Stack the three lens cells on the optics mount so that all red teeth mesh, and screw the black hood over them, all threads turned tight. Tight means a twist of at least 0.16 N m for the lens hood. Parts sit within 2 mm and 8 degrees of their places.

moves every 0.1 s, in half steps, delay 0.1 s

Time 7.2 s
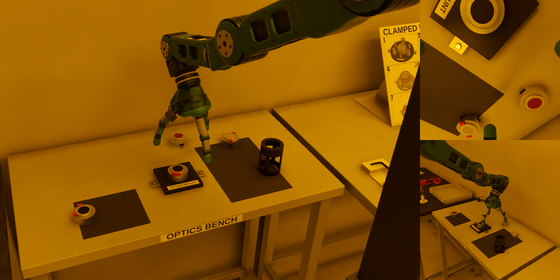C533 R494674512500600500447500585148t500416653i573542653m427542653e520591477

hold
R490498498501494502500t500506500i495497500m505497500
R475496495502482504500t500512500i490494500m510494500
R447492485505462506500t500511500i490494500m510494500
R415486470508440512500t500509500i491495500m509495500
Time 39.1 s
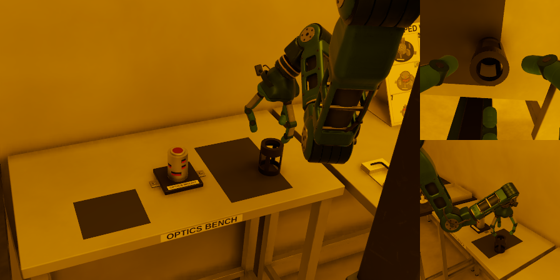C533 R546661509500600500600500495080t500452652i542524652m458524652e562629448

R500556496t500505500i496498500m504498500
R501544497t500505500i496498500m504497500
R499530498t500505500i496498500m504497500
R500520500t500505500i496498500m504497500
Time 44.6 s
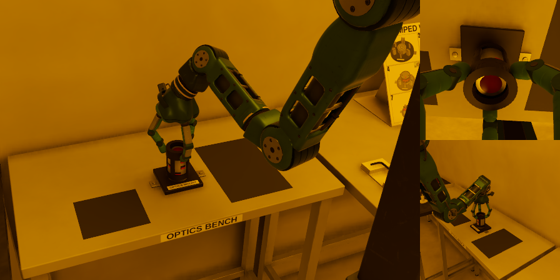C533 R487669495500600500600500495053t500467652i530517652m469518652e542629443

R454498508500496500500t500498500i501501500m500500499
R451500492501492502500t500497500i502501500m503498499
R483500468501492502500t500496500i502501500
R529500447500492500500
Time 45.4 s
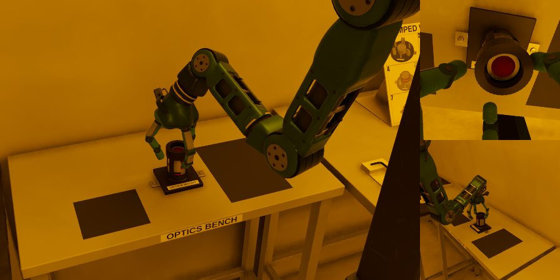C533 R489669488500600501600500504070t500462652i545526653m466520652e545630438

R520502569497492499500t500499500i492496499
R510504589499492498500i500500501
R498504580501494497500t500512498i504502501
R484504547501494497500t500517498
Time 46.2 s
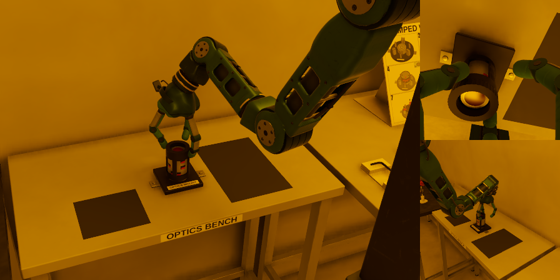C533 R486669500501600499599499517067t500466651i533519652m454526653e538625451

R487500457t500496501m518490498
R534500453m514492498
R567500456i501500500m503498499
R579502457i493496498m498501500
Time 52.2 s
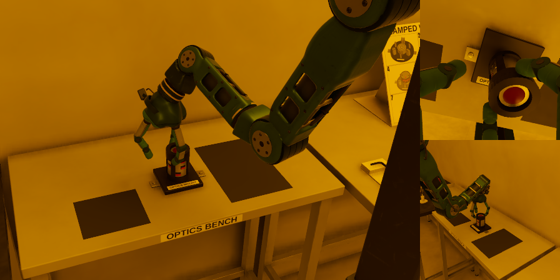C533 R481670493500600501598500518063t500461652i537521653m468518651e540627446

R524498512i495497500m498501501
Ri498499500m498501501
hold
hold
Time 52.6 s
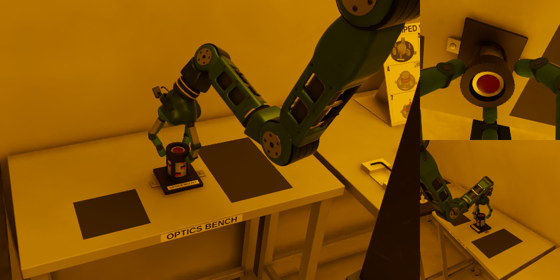C533 R487670495499600500598501518062t500460652i534520653m467519652e542628446

hold
hold
R504498500
hold
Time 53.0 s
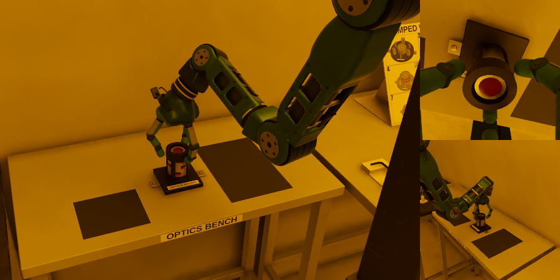C533 R487670495500600500598500518062t500460652i534520652m466519653e542628446

R500500500
hold
hold
hold
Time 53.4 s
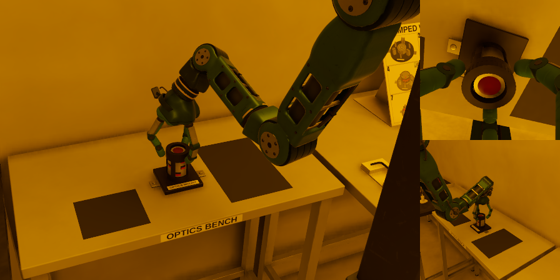C533 R487670495500600500598500518062t500460652i534520652m466519653e542628446

R498498501
R487498509
R473500514
R455500505
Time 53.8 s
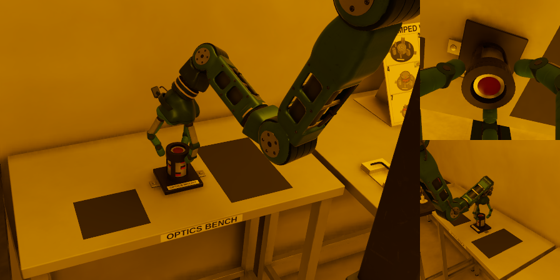C533 R486670496500600500598500518063t500460652i534520652m466520653e541627447

R449500488
R482500469m508495499
R526500455m509495498
R559500454
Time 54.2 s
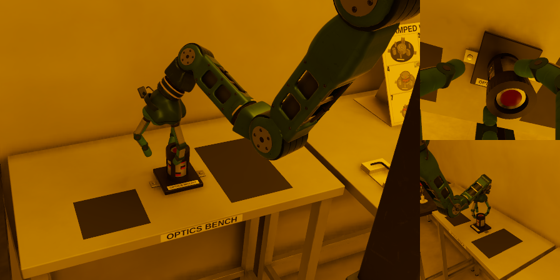C533 R480670493500600500598500518065t500460652i534520652m463521653e538626447

R579504457496500497500m501500500
R570502484i485491498m499501500
R545500522i482490498m498501501
R519500562i492495499
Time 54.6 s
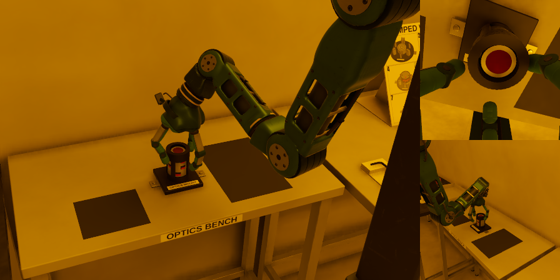C533 R492670488499600500598501519066t500460652i539523653m467519652e546630439

R501502585t500504500i499500500
R480500578t500509500i503502501
R471502544t500517499
R479502498t500518498
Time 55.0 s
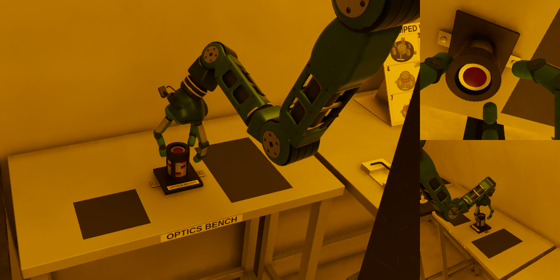C533 R491670498500600500598500521069t500449654i532519652m465520653e543627448

R488498468t500512498
R491496464
Rm502499499
R499500494500498500500
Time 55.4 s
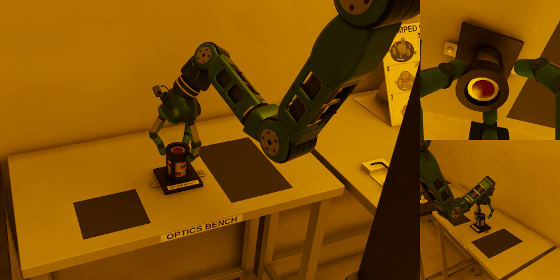C533 R487670496500600500598500518062t500462653i534520653m465520653e542627446

Rt500504499
Rt500502499
Rt500502500i497498500m502499501
Rt500501500i495497499m504498500
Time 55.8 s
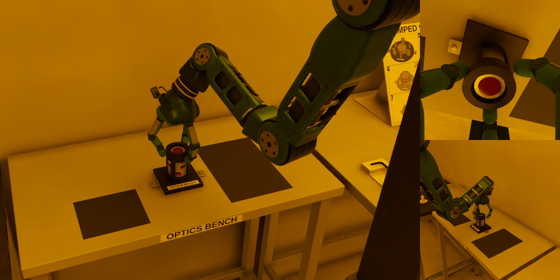C533 R487670495499600500598501519060t500464652i534520653m466519652e542628446

Rt500500501i495497500m504498500
Rt500499500i495497500m504497500
Rt500501500i499500500m501500500
Rt500510497i490494496m510494497
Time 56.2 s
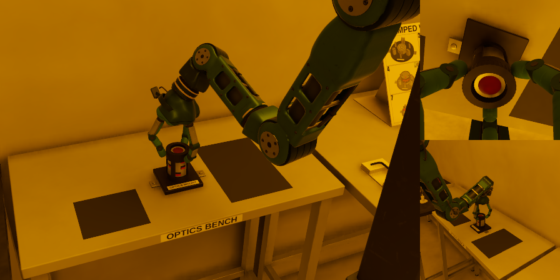C533 R487670495500600500598500519056t500462653i530517653m469518652e542628446

Rt500519494i481489492m520488492
Rt500525491i474485487m527484487
R500500500
Ri475485488
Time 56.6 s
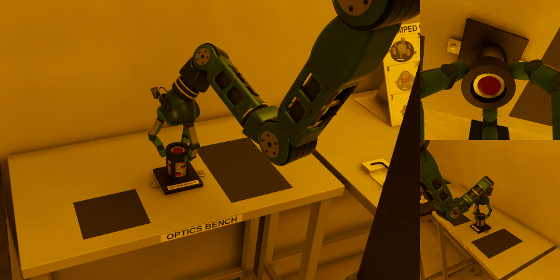C533 R487670495500600500598500519052t500464652i528516652m471517652e542628446

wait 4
R497500499
hold
R497500499
hold
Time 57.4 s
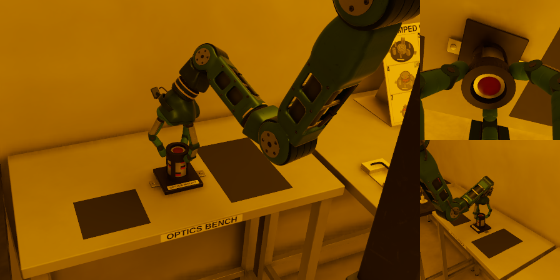C533 R487670495500600500598500519051t500464652i528516652m471517652e542627446

Ri476485488m525484487
R497500499500502500500i476485488m525484487
R497500499500516500500i476485489m525484488
R497500499500534500500i476485489m525484488
R499500498500552500500i476485488m525483488
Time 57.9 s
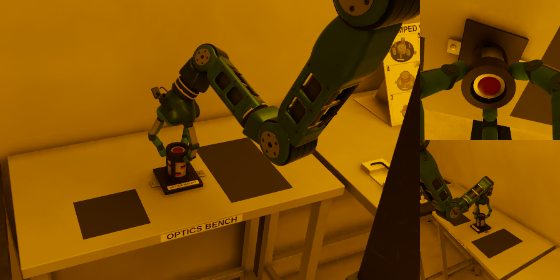C533 R487670495500600500599500515051t500465652i528516652m471517652e542628445

R499500498500566500500t500522492i475485488m526483487
R499500498500576500500i475484488m526483487
R500500500500574500500i474484487m525483487
R500500500500564500500i473483487m525484488
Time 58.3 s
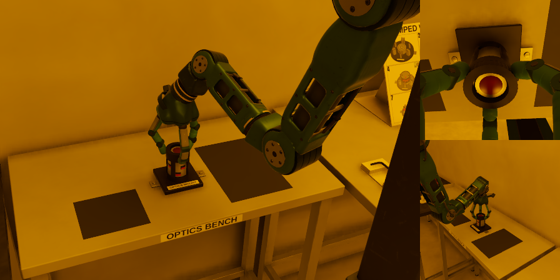C533 R487670495500600500597500475052t500466652i530517652m471517652e544630440

R500500500502550499500i473483487m525484488
R502500499502530499500i473483487m525484488
Ri473483487m524484488
Ri473483487m524485488
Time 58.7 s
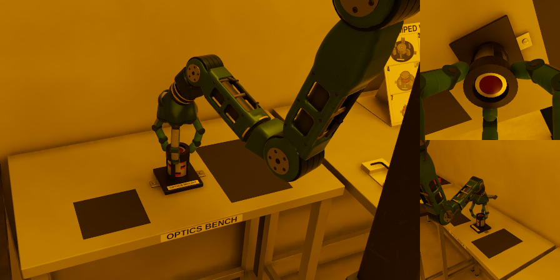C533 R487670494500600500584500445051t500466652i530517652m472516652e544630438

Ri473483487m523485489
Rt500516494i479487491m518489492
Rt500506499i493495498m506496498
R501498502t500499500i501500500m499500500
Rt500499500
